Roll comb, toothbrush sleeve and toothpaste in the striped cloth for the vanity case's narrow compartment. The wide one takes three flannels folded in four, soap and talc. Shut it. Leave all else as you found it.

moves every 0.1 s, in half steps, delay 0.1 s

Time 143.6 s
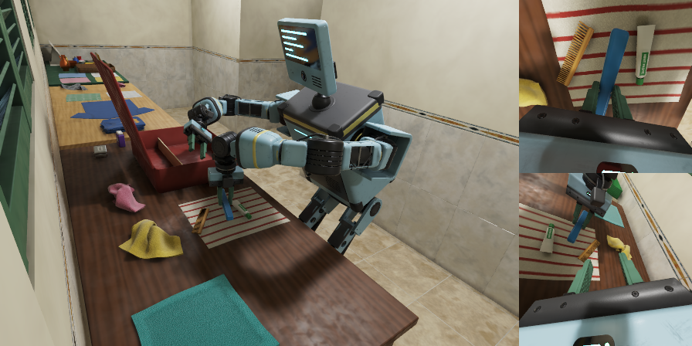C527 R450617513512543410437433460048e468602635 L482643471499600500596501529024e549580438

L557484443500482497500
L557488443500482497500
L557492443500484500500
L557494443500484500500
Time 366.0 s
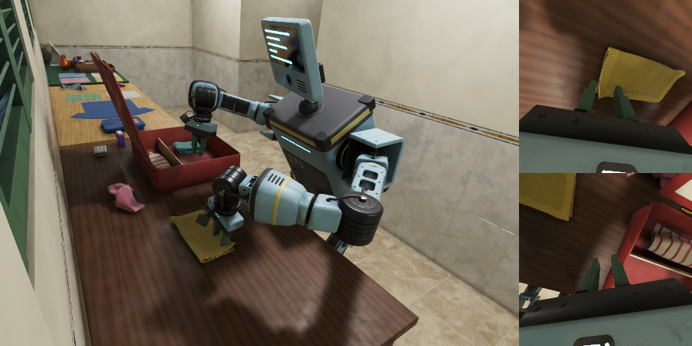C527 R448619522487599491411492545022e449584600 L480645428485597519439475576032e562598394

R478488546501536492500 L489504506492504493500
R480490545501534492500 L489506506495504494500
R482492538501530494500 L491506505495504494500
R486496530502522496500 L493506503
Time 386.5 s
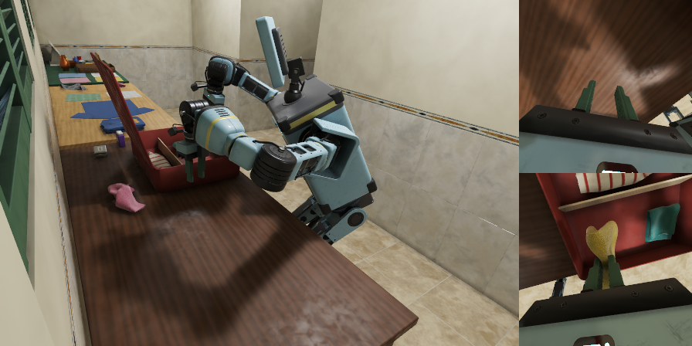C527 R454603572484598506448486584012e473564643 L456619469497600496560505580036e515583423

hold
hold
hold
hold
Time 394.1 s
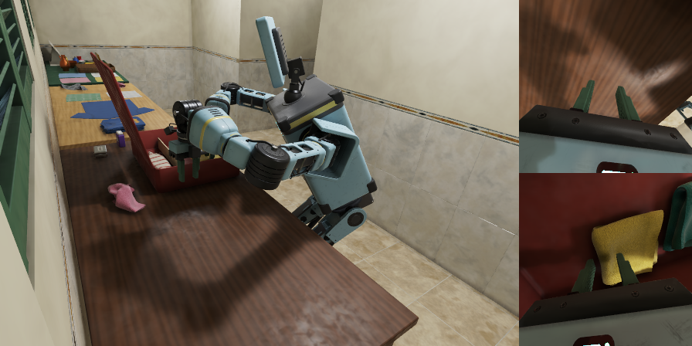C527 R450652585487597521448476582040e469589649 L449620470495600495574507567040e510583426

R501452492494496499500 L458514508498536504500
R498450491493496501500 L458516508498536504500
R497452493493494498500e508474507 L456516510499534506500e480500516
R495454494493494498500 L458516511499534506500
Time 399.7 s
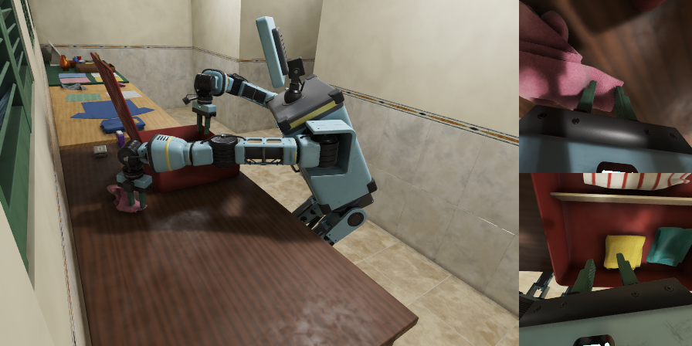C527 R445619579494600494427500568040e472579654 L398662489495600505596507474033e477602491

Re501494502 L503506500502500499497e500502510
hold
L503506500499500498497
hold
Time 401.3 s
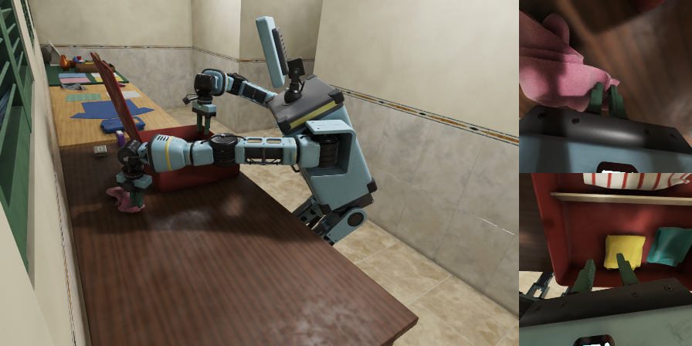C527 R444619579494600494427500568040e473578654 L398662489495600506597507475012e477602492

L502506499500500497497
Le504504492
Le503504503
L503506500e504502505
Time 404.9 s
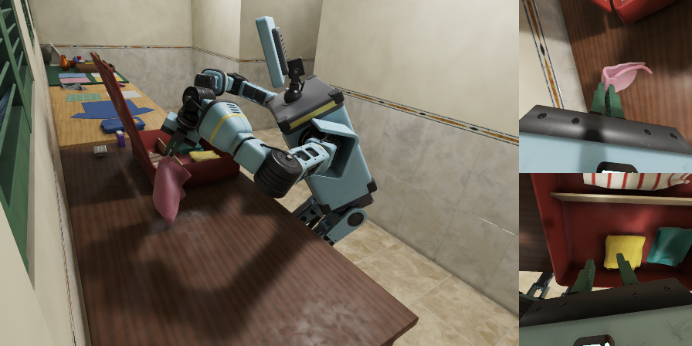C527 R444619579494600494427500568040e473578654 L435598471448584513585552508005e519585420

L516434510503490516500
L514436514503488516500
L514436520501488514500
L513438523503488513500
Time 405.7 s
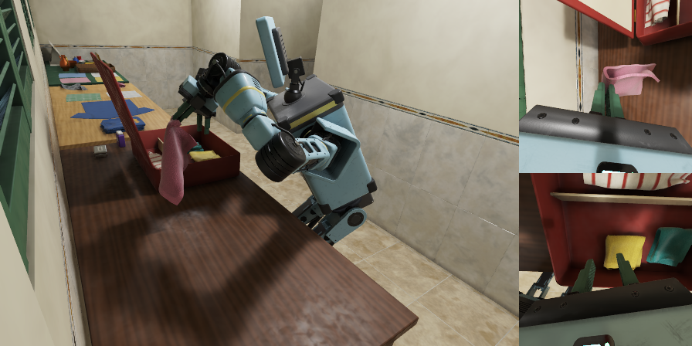C527 R444619579494600494427500568040e473578654 L441571478430571507571567522005e519575423

hold
L500498500
hold
L500500500
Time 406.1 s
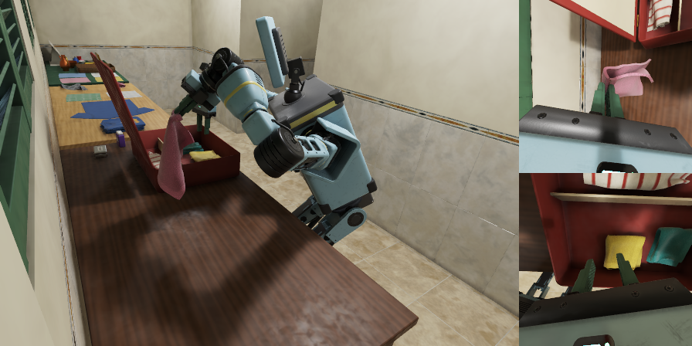C527 R444619579494600494427500568040e473578654 L442568479429570506569568524005e518573423

hold
hold
hold
hold
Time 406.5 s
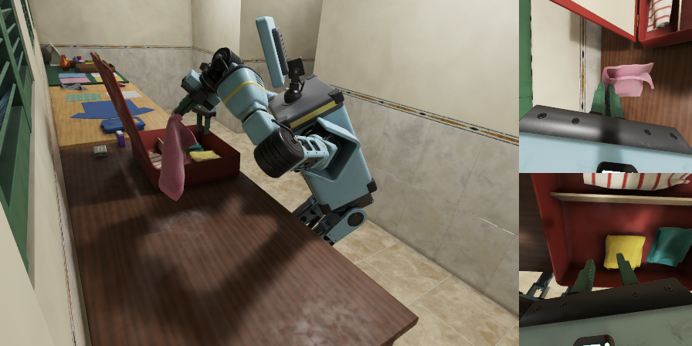C527 R444619579494600494427500568040e473578654 L442568479429570506569568524005e518573423

hold
hold
hold
hold
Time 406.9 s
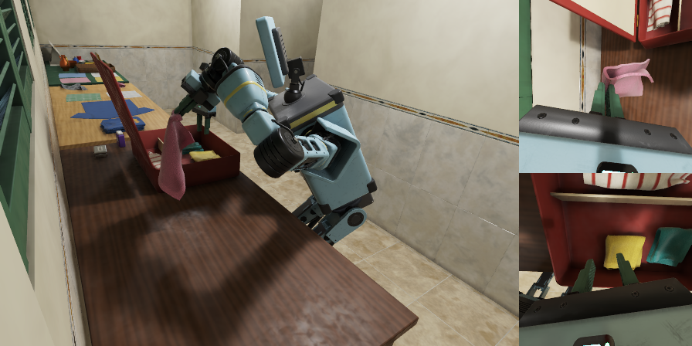C527 R444619579494600494427500568040e473578654 L442568479429570506569568524005e518573423

hold
hold
hold
hold
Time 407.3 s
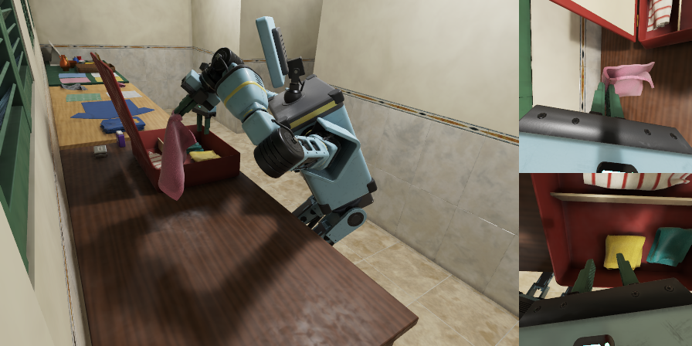C527 R444619579494600494427500568040e473578654 L442568479429570506569568524005e518573423

hold
hold
hold
hold
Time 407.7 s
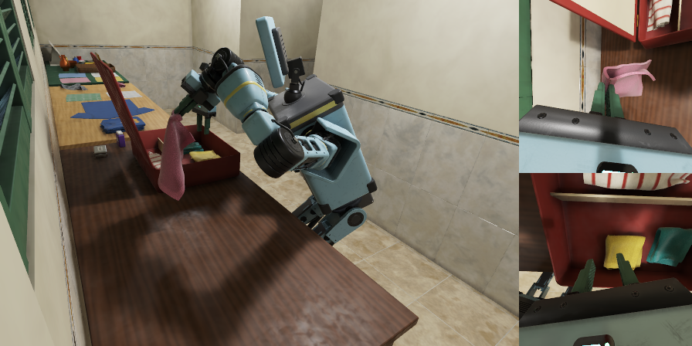C527 R444619579494600494427500568040e473578654 L442568479429570506569568524005e518573423

hold
hold
hold
hold
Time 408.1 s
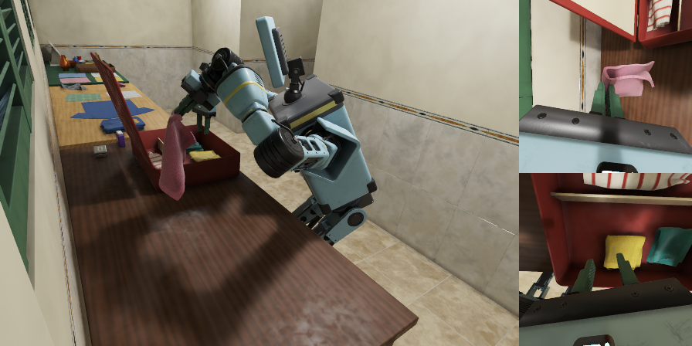C527 R444619579494600494427500568040e473578654 L442568479429570506569568524005e518573423

hold
hold
hold
hold
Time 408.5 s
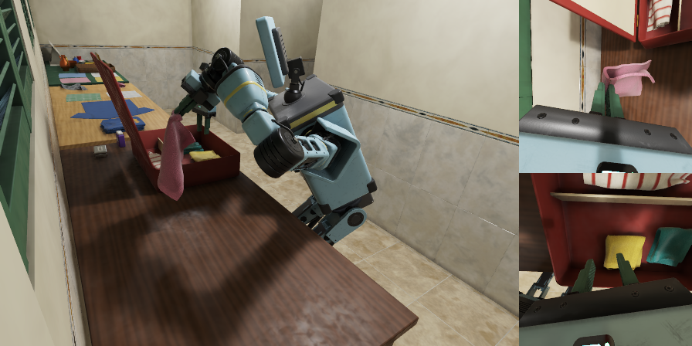C527 R444619579494600494427500568040e473578654 L442568479429570506569568524005e518573423

hold
hold
hold
hold
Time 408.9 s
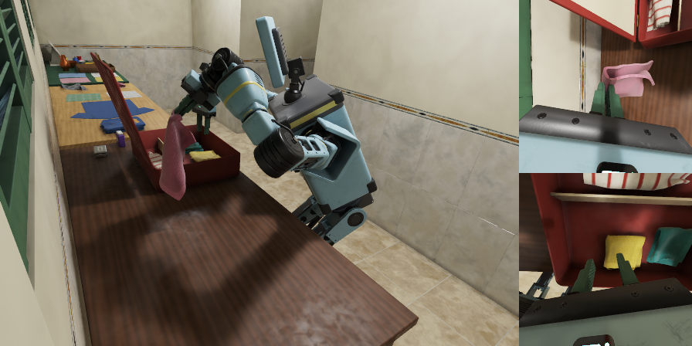C527 R444619579494600494427500568040e473578654 L442568479429570506569568524005e518573423

hold
hold
hold
hold
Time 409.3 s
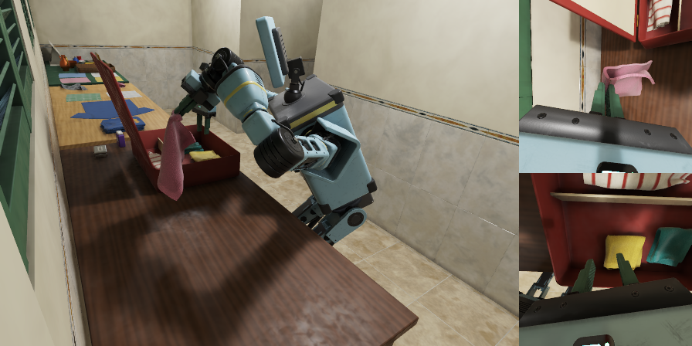C527 R444619579494600494427500568040e473578654 L442568479429570506569568524005e518573423

hold
hold
hold
B500501501
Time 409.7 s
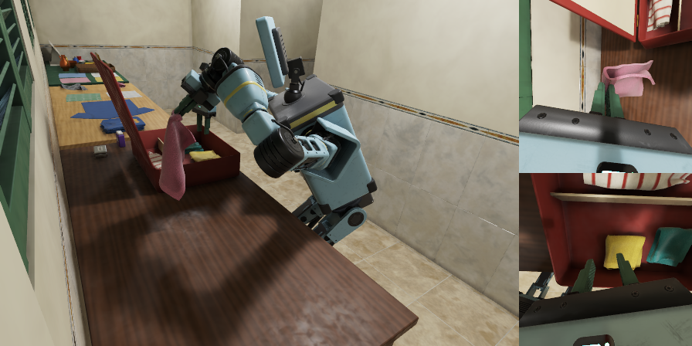C527 R444619579494600494427500568040e473578654 L442568479429570506569568524005e518573423

B499504510
B498511524
B497518539
B496524552
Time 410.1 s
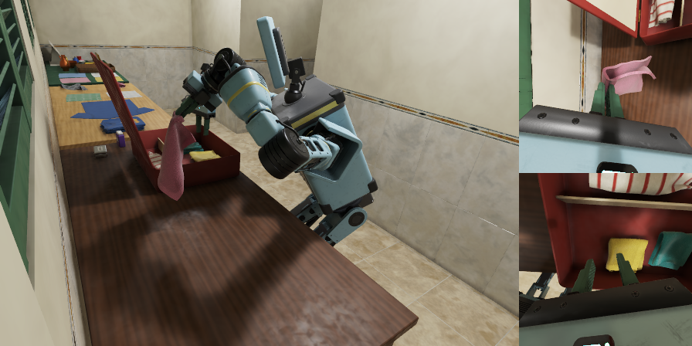C527 R444619574494600493424500566040e470578648 L445568474429570503568568526005e523573420

L501500494501500502500 B495528562
B494530568
B493531570
B493530567
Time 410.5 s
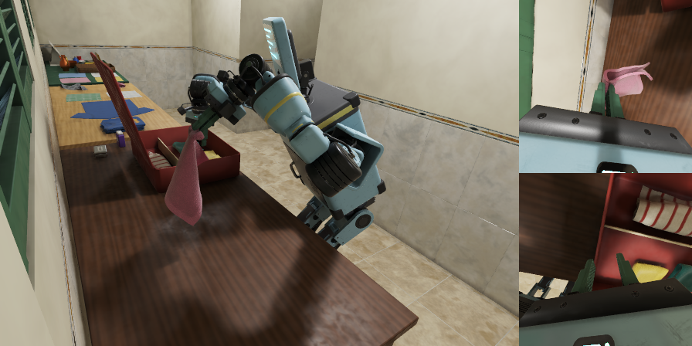C527 R447619539495600493414500551040e459578618 L466568441429570491562569538005e552573402

B494527561
L500500503500498500500 B496523552
B497517540
B498511525
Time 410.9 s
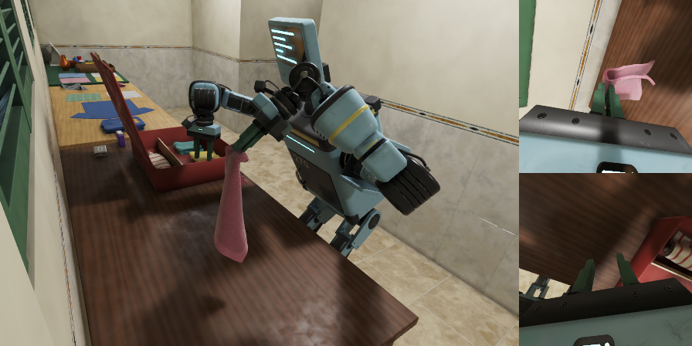C527 R457619504497600492406499534040e454578584 L494568411431569478554569549005e586573390

hold
hold
hold
hold
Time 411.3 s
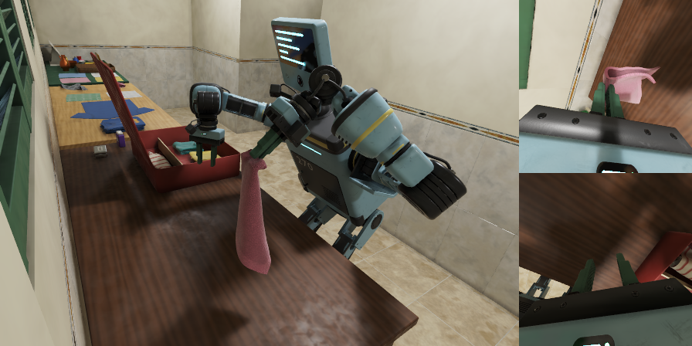C527 R461619497497600492405499530040e454578576 L501568406433569474551569551005e594573388

hold
hold
hold
hold
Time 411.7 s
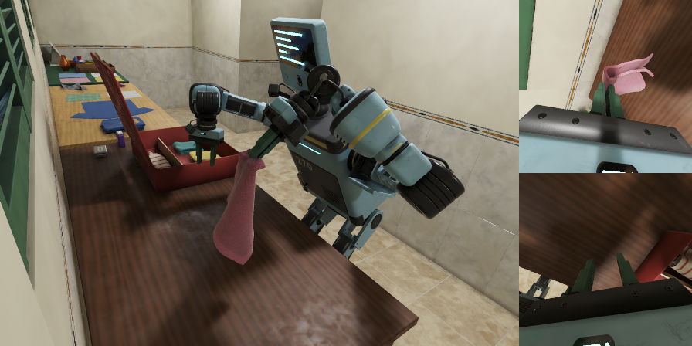C527 R460619497497600492405500530040e454578577 L501568406433569474551569551005e593573388

hold
hold
hold
hold
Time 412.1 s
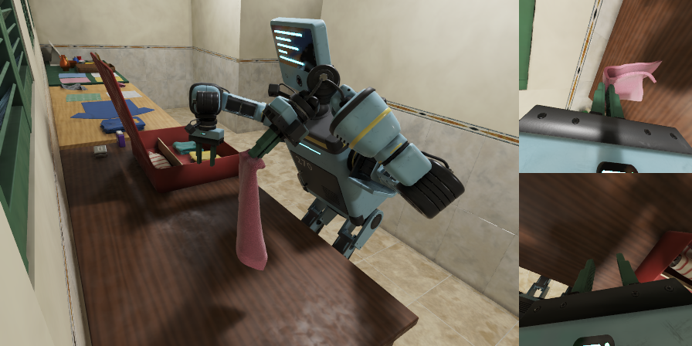C527 R460619497497600492405500530040e454578577 L501568406433570474551569551005e593573388

hold
hold
hold
hold
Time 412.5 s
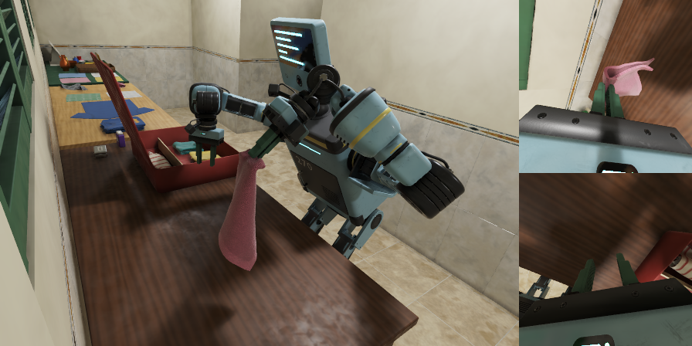C527 R460619497497600492405500530040e454578577 L501568406433570474551569551005e593573388

hold
hold
hold
hold
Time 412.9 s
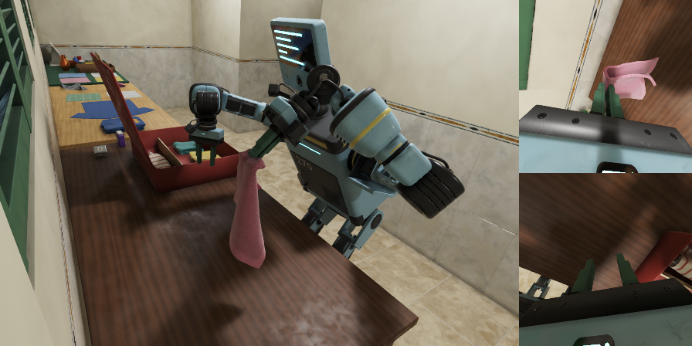C527 R460619497497600492405500530040e454578577 L501568406433570474551569551005e593573388

hold
hold
hold
hold
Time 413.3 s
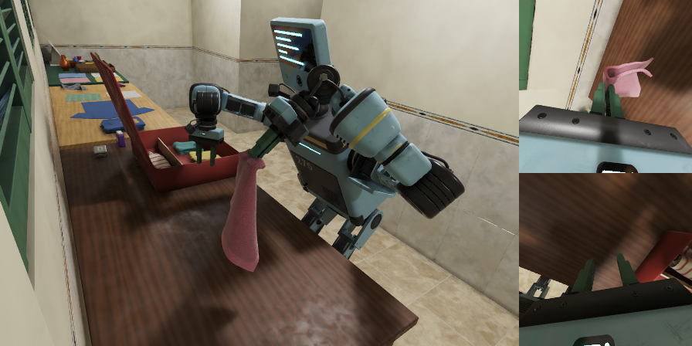C527 R460619497497600492405500530040e454578577 L501568406433570474551569551005e593573388

hold
hold
hold
hold
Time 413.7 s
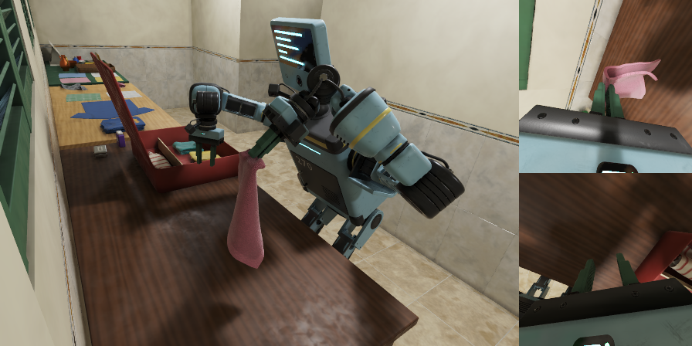C527 R460619497497600492405500530040e454578577 L501568406433570474551569551005e593573388

hold
hold
hold
hold
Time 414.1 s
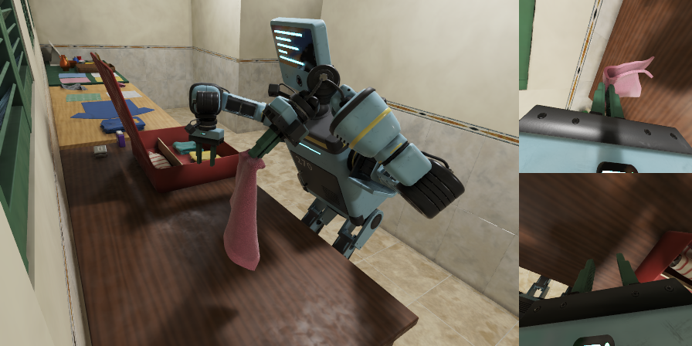C527 R460619497497600492405500530040e454578577 L501568406433570474551569551005e593573388

hold
hold
hold
hold
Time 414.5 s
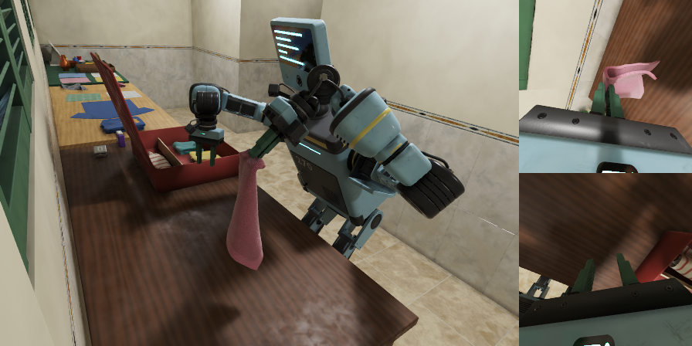C527 R460619497497600492405500530040e454578577 L501568406433570474551569551005e593573388

R499498493491502502500 L495500507500498500500
R500496484485502504500 L490500513500496500500
R501492479478502508500 L484498518498492501500
R501490473474504509500 L479498522498490501500
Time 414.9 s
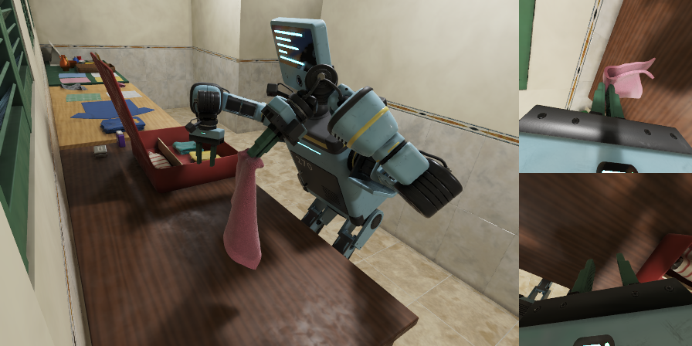C527 R460618495495599487405500531040e454579578 L500568407433570474551569552005e592573388

R502490470471506508500 L479500525500492500500
R500490469471506508500 L479500528500492500500
R502488468469504510500 L479500525500490500500
R502488468470504511500 L477500526498490501500
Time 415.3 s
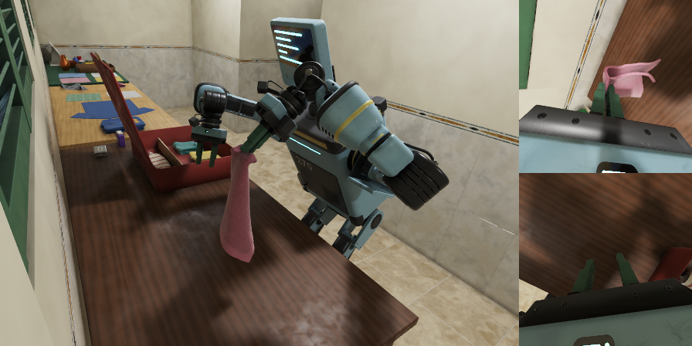C527 R461616489488594467406500534040e454580581 L495568413435569469547569555005e585570391

R502488468472506510500 L477498529498492501500
R502488468472506510500 L477500529500492500500
R505486468470506511500e501502507 L477500529500490500500
R505484468470504511500e499504506 L477500529500490500500e466478522
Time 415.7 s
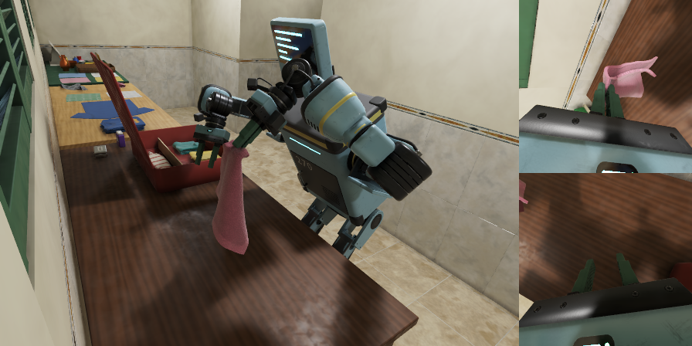C527 R461613482479583448407500538040e453583583 L491568419437569465544569558005e577567394

R505484468470504511500 L476498530500490500500
R505484468473506511500 L474498531498490501500
R506486467473506511500 L474502531498490501500
R508482465472506513500 L474500531501492502500
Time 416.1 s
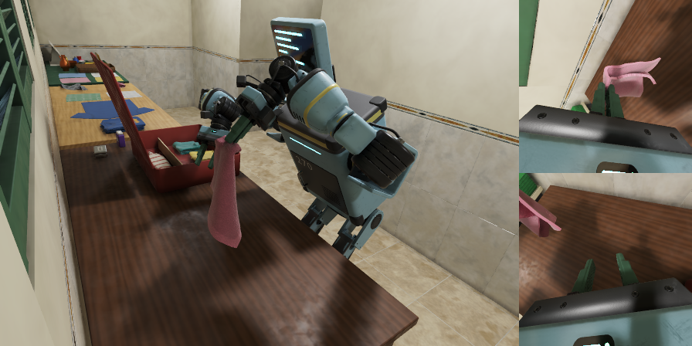C527 R462610475469568433409500542040e453584583 L485568426440569460539569561005e569563399

R509482464472506513500 L474498531501492502500
R508482465472506513500 L475498533500490500500
R508482468474504513500 L477500532500490500500
R509484472478504510500 L477500529498492501500
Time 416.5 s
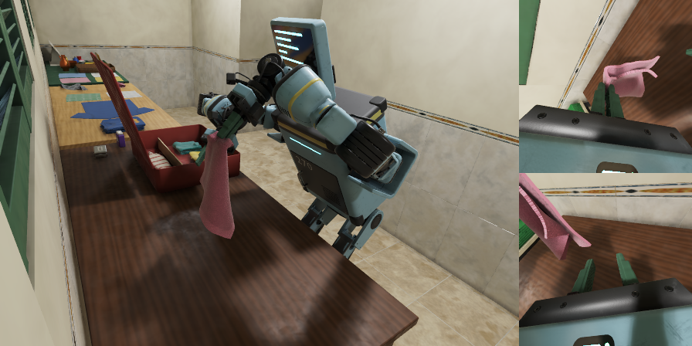C527 R463606467460549423411500546040e452589578 L480568433443569456535569563005e561560406

R507488477482504509500 L482500522498494501500
R505490481487502506500 L485500517500494500500
R502494490493502503500e499498493
Re500494497
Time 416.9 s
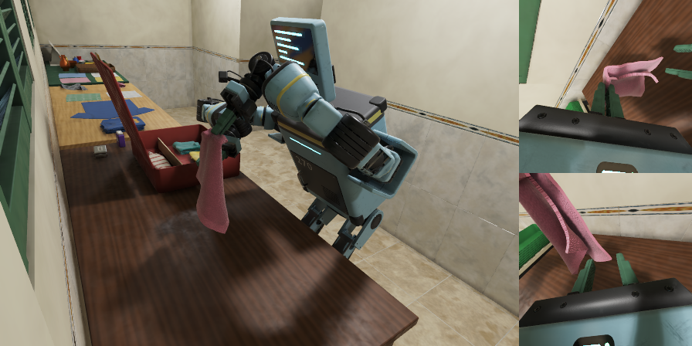C527 R465603462456536418412500548040e452593574 L476568438445569453532569565005e555558411

hold
L500500500
hold
hold
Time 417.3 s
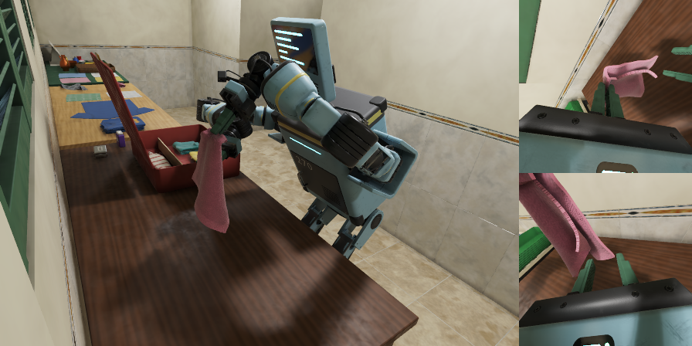C527 R465603461455534418412500548040e452592573 L475568439445569453531569565005e555558412

hold
hold
hold
hold
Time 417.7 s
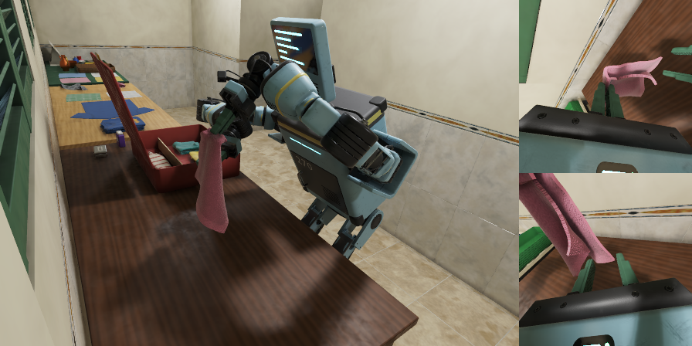C527 R465603461455534418412500548040e452592573 L475568439445569453531569565005e555558412

hold
hold
hold
hold
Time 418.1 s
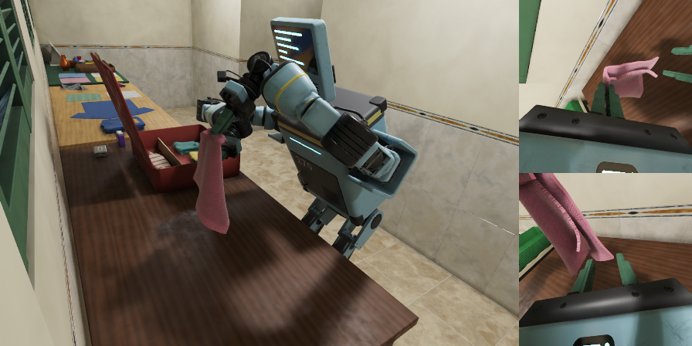C527 R465603461455534418412500548040e452592573 L475568439445569453532569565005e555558412

hold
hold
hold
hold
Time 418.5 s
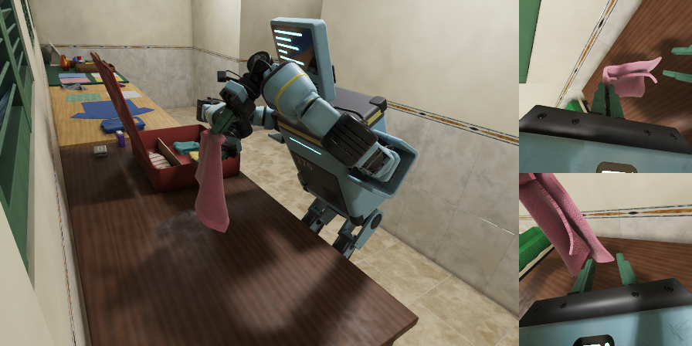C527 R465603461455534418412500548040e452592573 L475568439445569453531569565005e555558412

hold
hold
hold
hold
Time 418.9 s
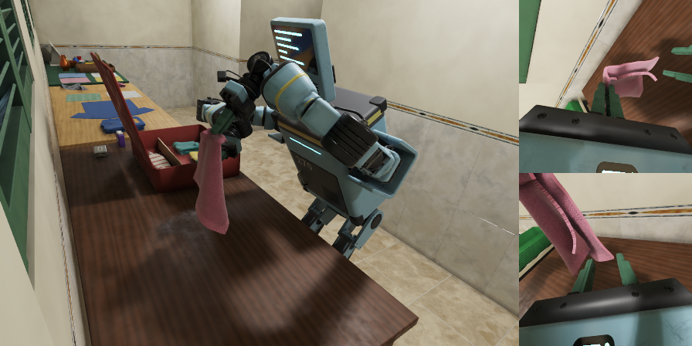C527 R465603461455534418412500548040e452592573 L475568439445569453531569565005e555558412

hold
hold
hold
hold
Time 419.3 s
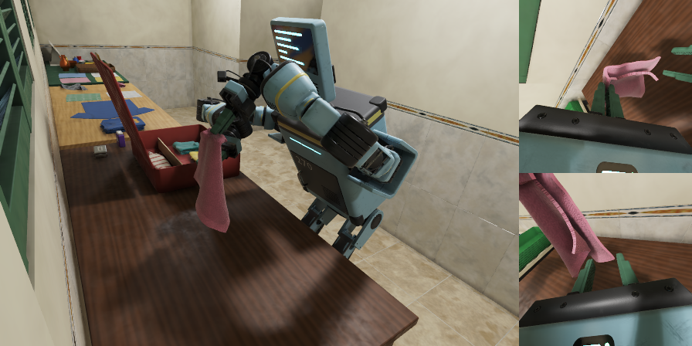C527 R465603461455534418412500548040e452592573 L475568439445569453531569565005e555558412

hold
hold
hold
hold
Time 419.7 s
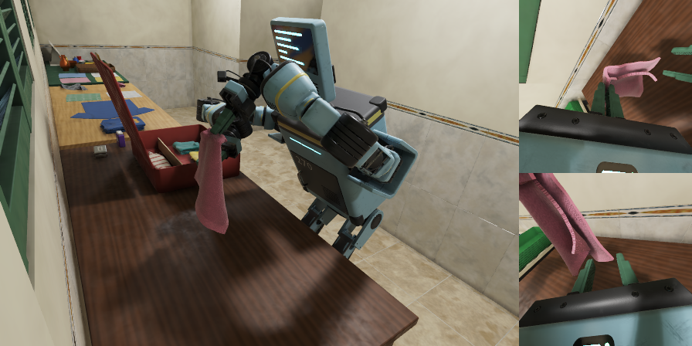C527 R465603461455534418412500548040e452592573 L475568439445569453531569565005e555558412

hold
hold
hold
hold
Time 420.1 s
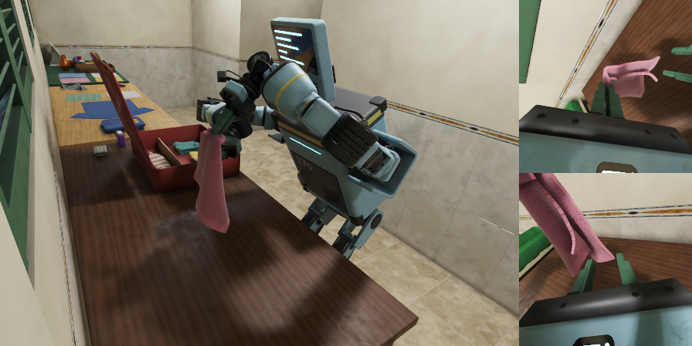C527 R465603461455534418412500548040e452592573 L475568439445569453531569565005e555558412

hold
hold
hold
hold
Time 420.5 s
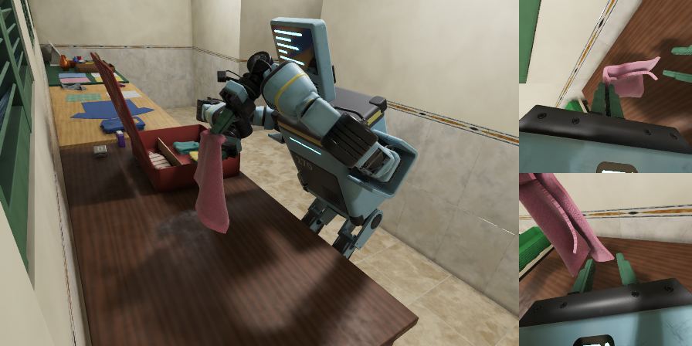C527 R465603461455534418412500548040e452592573 L475568439445569453531569565005e555558412

hold
hold
hold
hold
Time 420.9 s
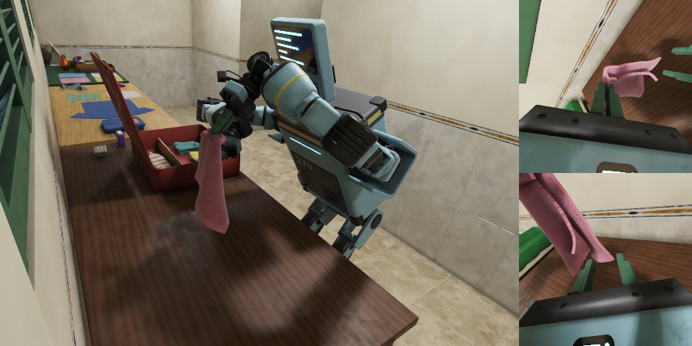C527 R465603461455534418412500548040e452592573 L475568439445569453531569565005e555558412

hold
R495504491
R489510480
R483514470
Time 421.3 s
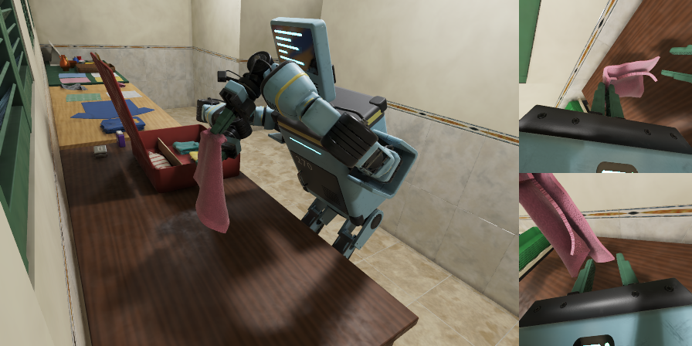C527 R464604460455534418412500548040e452592573 L475568439445569453531569565005e555558412

R479516465
R481518464
R481518464
R485512471
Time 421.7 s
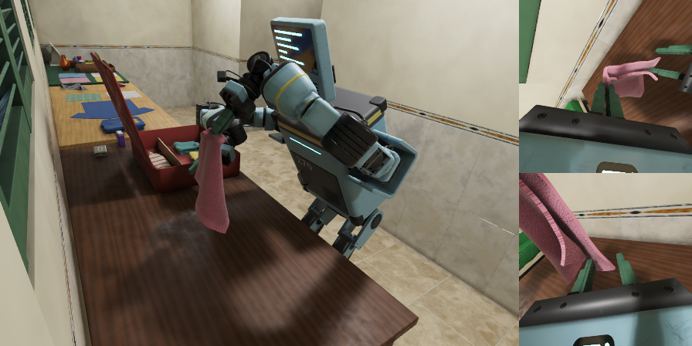C527 R460607453455534418412500548040e452595568 L475568439445569453531569565005e555558412

R488508482
R495504491
hold
hold
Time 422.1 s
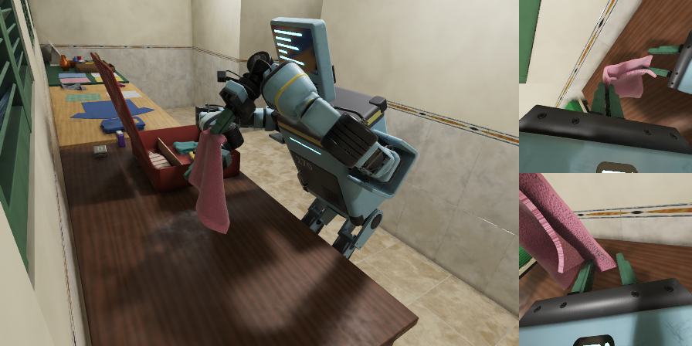C527 R458609449455534418412500548040e452597565 L475568439445569453532569565005e555558412

hold
R498500501
hold
hold
